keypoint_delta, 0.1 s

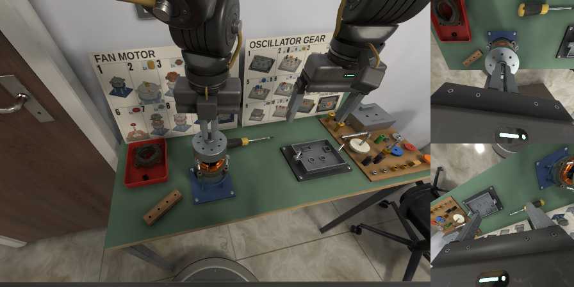R 215 258 294, 0 100 0, -100 0 0, 98. L -13 287 271, 0 100 0, 100 0 -3, 7. Base. Head 0 50. Camera 510, 0 77 64, 100 0 0

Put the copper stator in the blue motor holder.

R500500500 L500505499493500501508500500 B500500500
